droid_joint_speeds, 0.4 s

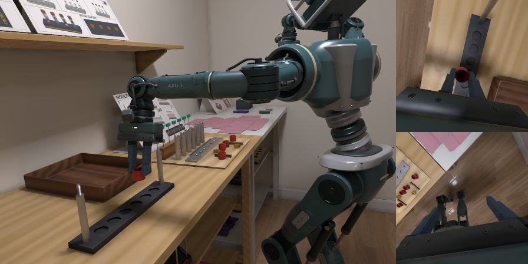R joints 143 49 -112 111 -52 97 -123, 361 -208 343, 0 0 -100, 0 -100 0, 110. L joints 91 119 -92 90 74 -89 -89, 140 719 121, -14 22 -96, 87 49 -1, 29. Torso joints 378. Base. Camera -529 1016 377, 78 -58 -23, -60 -80 -5

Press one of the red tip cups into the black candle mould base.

[0.00, 0.00, 0.01, -0.01, 0.00, 0.01, 0.00, 0.00, 0.06, -0.32, -0.25, -1.13, 0.14, 0.39, -0.74, 0.83, -0.003, 0.000, 0.000, 0.000]
